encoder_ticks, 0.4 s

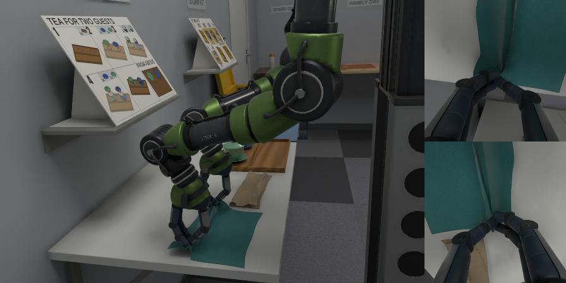R joints -28 0 74 16 -102 30, 359 -52 43, 14 0 -99, 99 -5 14, 0, tips 0 -5 145, 12 5 147, -12 5 146. L joints -13 -4 78 6 -106 10, 368 147 44, 14 -1 -99, -99 5 -14, 0, tips 0 6 144, 12 -1 146, -12 -3 147. Torso joints 837. Base. Camera 91 865 511, 26 -92 -29, -97 -25 -7
1733,2048,2893,2231,888,2389,0,0,-5,145,12,5,147,-12,5,146,1901,2008,2937,2115,840,2164,0,0,6,144,12,-1,146,-12,-3,147,837,0,0,2048

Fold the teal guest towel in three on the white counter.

1712,2017,2940,2225,898,2412,0,0,24,126,12,-18,134,-12,-17,134,1894,1975,2982,2114,848,2171,0,0,-21,128,12,20,133,-12,19,134,837,0,0,2048
